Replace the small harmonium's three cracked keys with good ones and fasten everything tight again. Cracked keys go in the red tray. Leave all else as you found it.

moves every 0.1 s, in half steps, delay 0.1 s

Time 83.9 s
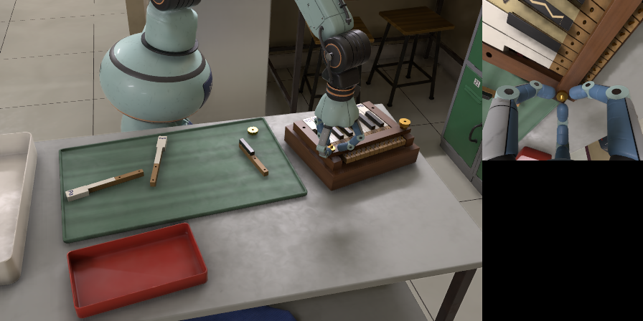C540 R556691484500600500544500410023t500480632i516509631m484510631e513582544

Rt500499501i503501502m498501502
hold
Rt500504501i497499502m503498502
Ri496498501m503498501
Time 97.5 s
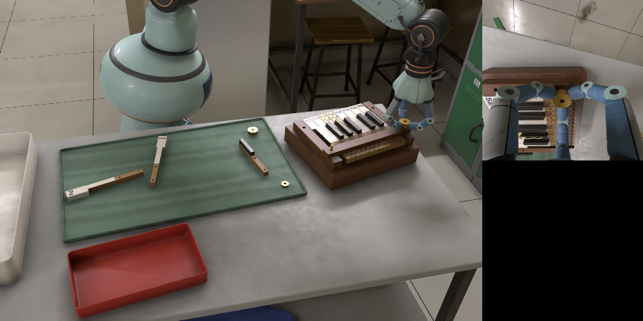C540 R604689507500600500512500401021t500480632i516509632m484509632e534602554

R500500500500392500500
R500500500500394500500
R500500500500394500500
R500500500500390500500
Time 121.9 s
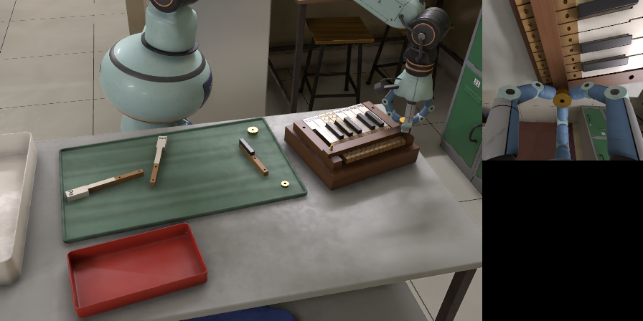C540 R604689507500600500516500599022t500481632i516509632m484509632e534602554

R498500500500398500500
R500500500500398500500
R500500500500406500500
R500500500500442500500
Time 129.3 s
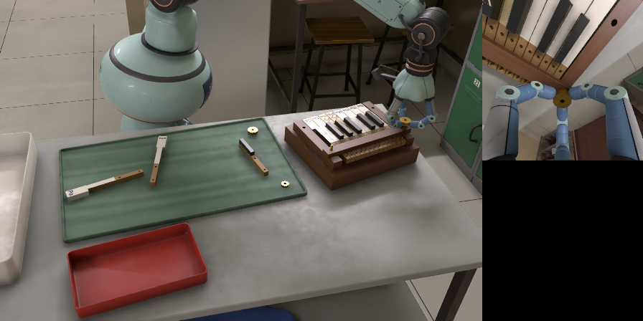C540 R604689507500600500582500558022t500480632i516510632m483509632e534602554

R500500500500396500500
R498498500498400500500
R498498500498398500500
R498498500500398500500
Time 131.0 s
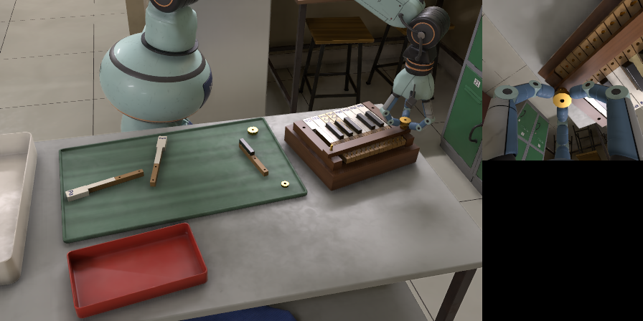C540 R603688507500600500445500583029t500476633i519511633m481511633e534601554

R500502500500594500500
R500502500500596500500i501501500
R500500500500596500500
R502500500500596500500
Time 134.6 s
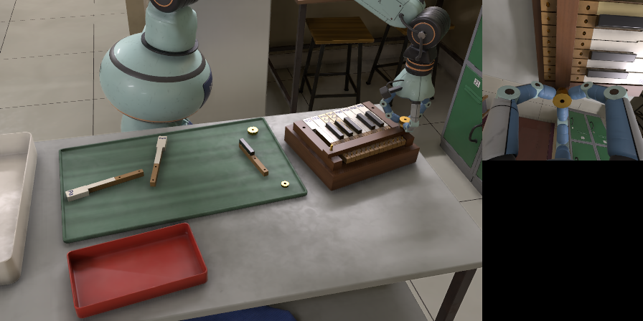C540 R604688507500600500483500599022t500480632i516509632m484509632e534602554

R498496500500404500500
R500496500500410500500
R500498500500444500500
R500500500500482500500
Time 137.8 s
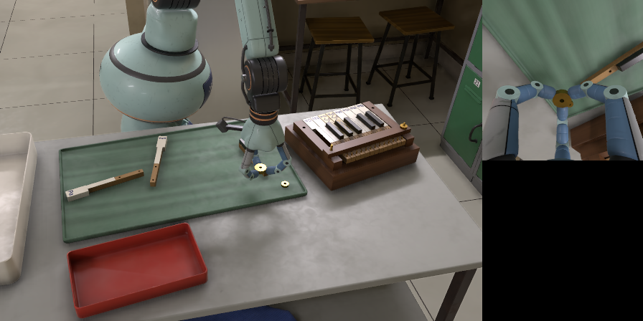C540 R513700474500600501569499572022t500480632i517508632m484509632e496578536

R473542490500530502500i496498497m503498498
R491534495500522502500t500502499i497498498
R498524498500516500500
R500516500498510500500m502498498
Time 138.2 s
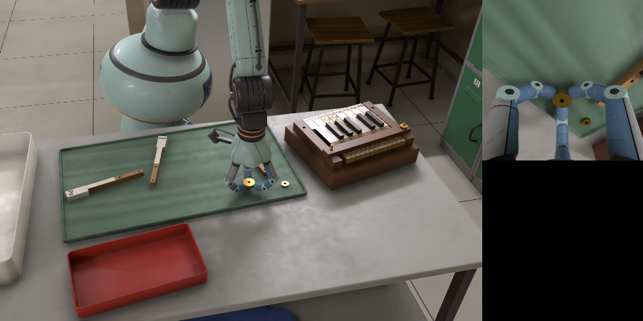C540 R509709472500600501582500557022t500480632i517508632m484509632e495582531

R500506500498504500500
hold
hold
Rt500501499i498499499m501499499
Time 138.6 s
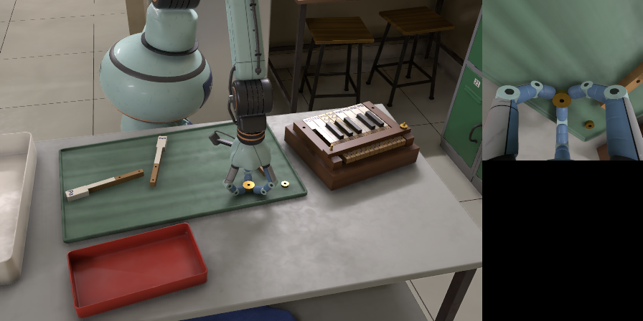C540 R508710472500600500584500554023t500480633i517508632m483509632e495584530

Rt500500499i499500500m500500501
Rt500498500i502501500m498501500
Rt500496500i504502500m497502500
Rt500494500i506504499m495504499
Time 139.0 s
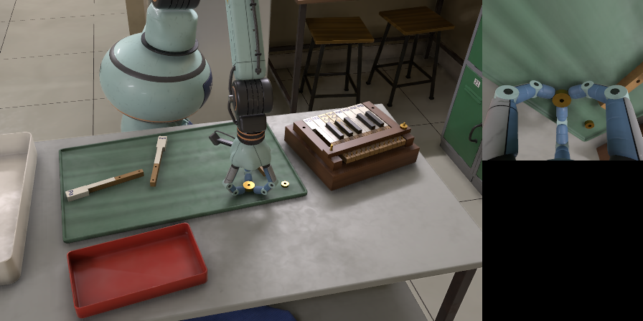C540 R508710472500600500584500554027t500477633i518509632m481509632e495584530

Rt500496500i505504500
Rm497503500
hold
hold
hold
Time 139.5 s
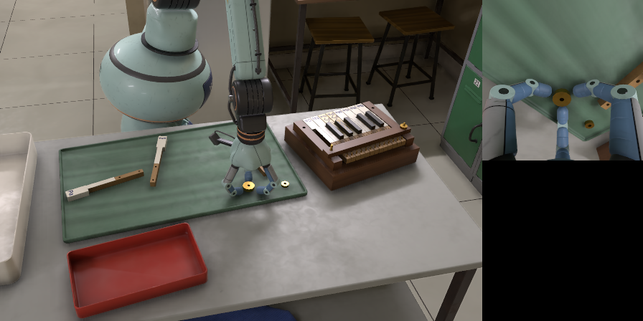C540 R508710472500600500584500554037t500473633i523513632m477513632e495583530

hold
R500488500500508500500
R502474500500516500500
R507462505500524500500
R519458509500530500500
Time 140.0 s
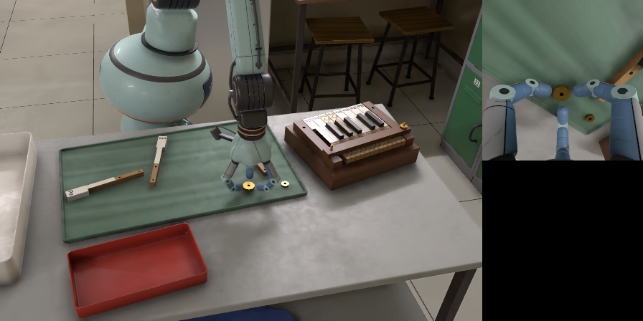C540 R509706472500600500588500547037t500473633i523513632m477513632e495582531

R544456516502534500500
R565460525502536500500
R575462530500538500500
R579460531500538500500
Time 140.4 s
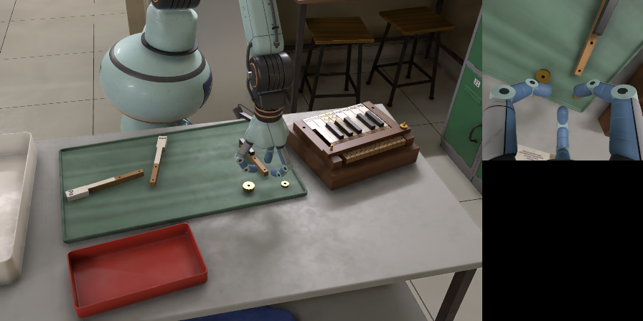C540 R522696477500600500598500518037t500473633i523513632m477513632e499576539

R579462531500538500500
R577462531500538498500
R577464531502538498500
R577466529502536500500
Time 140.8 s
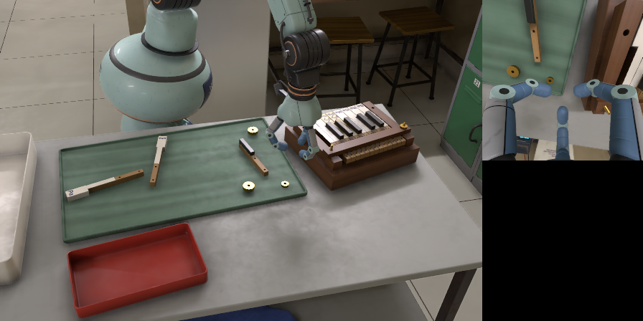C540 R539687484500600500599500489037t500473633i523513632m477513632e505574546

R581474529500536500500
R582484532500538498500
R584492534500538498500
R584496534500538500500
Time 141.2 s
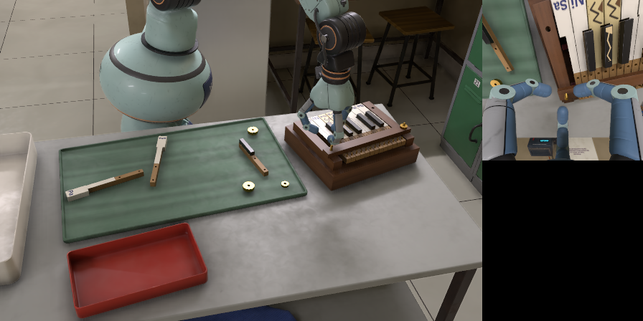C540 R555683490500600500594500465037t500473633i523513632m477513632e510575550

R586498532500538500500
R584500532500536498500
R586500534500538498500
R584500534500538498500
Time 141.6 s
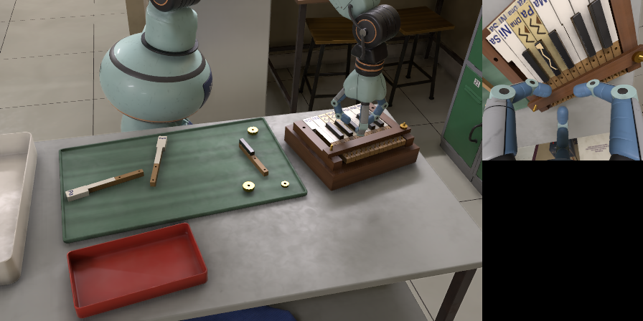C540 R574683497500600500580500439037t500473633i523513632m477513632e518580552

R584500532500538498500
R584498532500536500500
R582498532500536500500
R575500528500534498500
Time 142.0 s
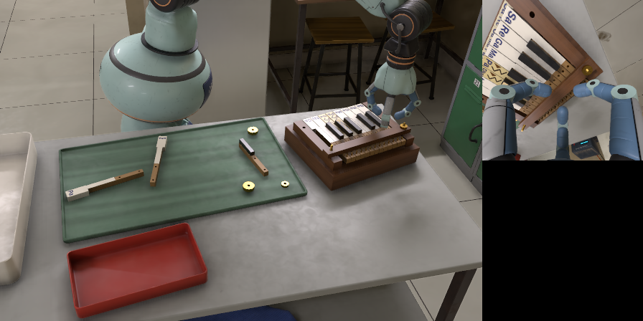C540 R593682505499600500559500419037t500473633i523513632m477513632e527589554

R560500522500526498500
R542500516500518498500
R523500509500510498500
hold
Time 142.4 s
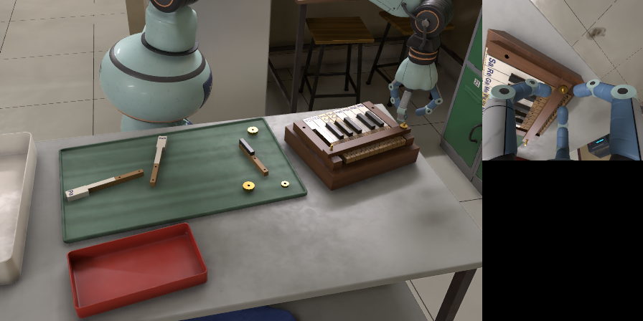C540 R605683509500600500543500410037t500473633i523513632m477513632e534600556

hold
hold
hold
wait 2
R495510491t500506500i496498500m504498500
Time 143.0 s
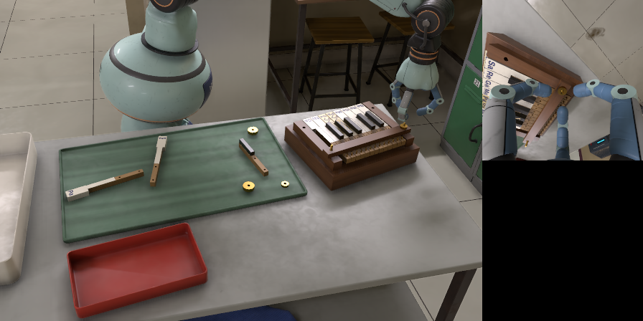C540 R605682509500600500543500410037t500473633i523513632m477513632e534599556

R490522484
R492526487i496498500
R495524493t500499500i499500500m500499500
R498522498t500501499i496498498m504498498
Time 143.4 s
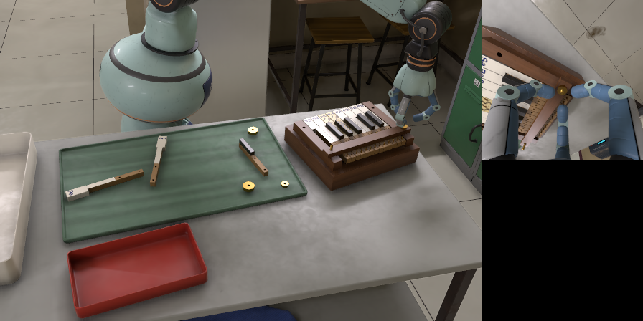C540 R604687507500600500543500410028t500479633i519511632m481511632e534601554

R500518500t500500499i498499499m501499499
R500514500t500503498i494497497m505497497
R500510500t500501500i500499500m500500501
R500506500t500503499i496497498m504498499
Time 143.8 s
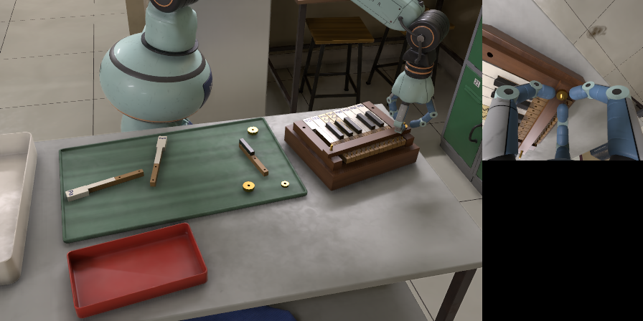C540 R604690507500600500543500410024t500479631i517510631m483510631e534602554

Rt500500501i500500501m500500501
Rt500499501i502501502m499501502
hold
Rt500504501i497499502m503498502
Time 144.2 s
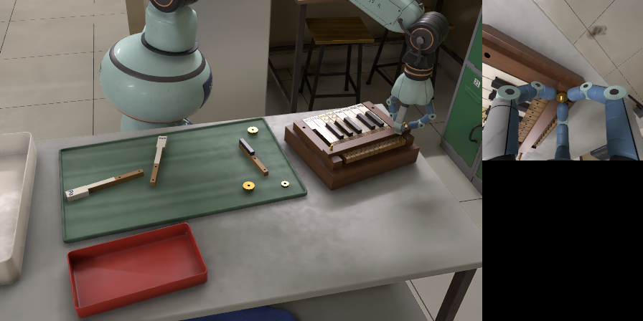C540 R604691507500600500543500410021t500480632i515509631m484509631e534603554

Ri496498501
Rt500505500m504497500
Rt500504500i495497500m505497500
Rt500499500i498499500m505497500
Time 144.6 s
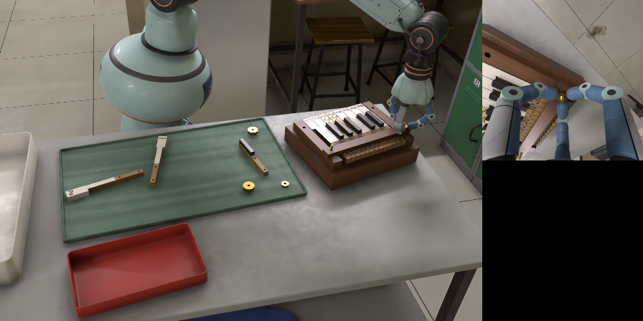C540 R604691507500600500543500410015t500484633i513508633m487508633e534603554

Rt500500499i498499498m502499498
Rt500503497i496497496m504498496
hold
hold
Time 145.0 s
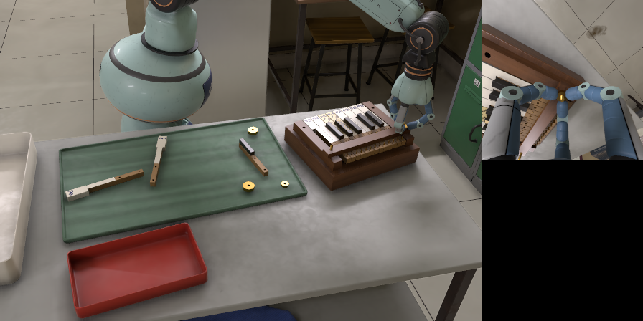C540 R604691507500600500543500410013t500484632i512507632m488506632e534603554

Rt500502499i496498498
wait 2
R500492500
R500484500500504500500
R500478500500506500500
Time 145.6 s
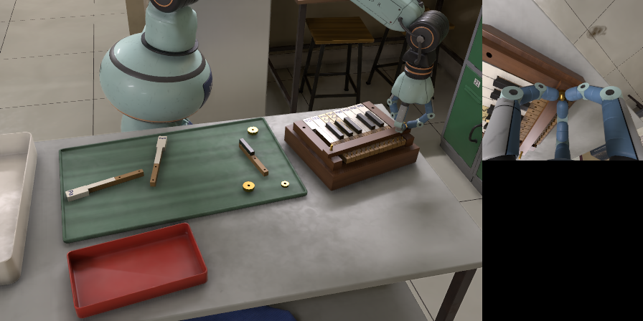C540 R604689507500600500542500409012t500485632i512506632m489506632e534602554

R500476500500506500500
R494474499500508500500
R482476498500508500500
R461484493500510500500
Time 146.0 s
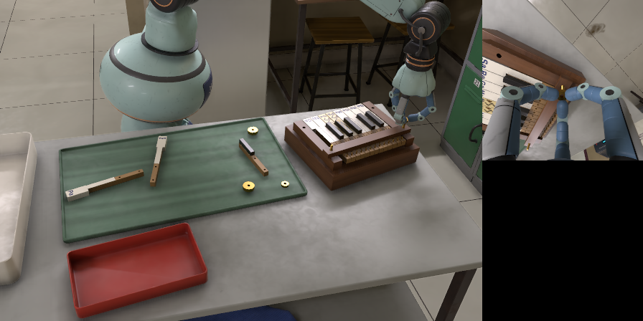C540 R602684506501600500537500407012t500485632i512506632m489506632e532598554

R437496489500512500500
R415500484500514500500
R406502481500516502500
R398502480500518502500
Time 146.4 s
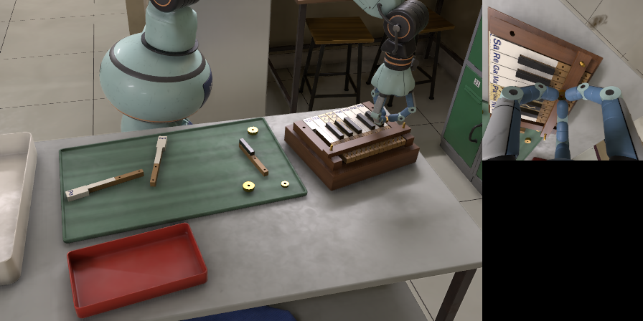C540 R585684503501600500527500404012t500485632i512506632m489506632e524585555

R396502480500518500500m502498499
R394502479500516500500
R396504482502516502500
R398504482502516502500
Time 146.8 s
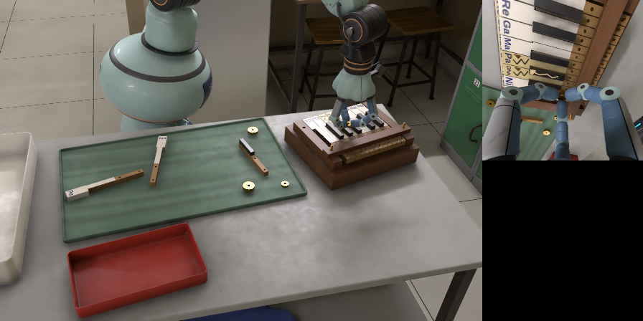C540 R564684499501600500516500401012t500485632i511506632m488506632e515576555

R398508480500518502500
R398516480500518502500
R402524480500518502500
R402532480500518502500
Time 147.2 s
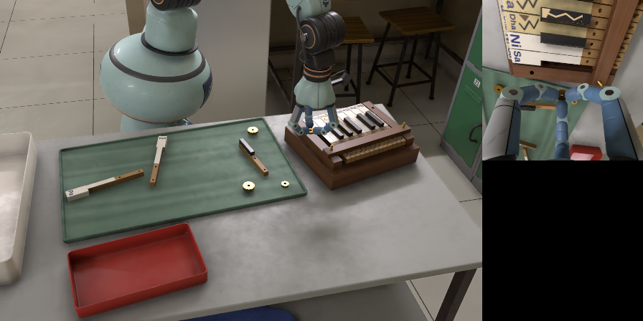C540 R542687495500600500502500400012t500485632i511506632m488506632e506570553

R406536481500516500500
R405536483500516500500
R403536483500516502500
R406536481500518502500
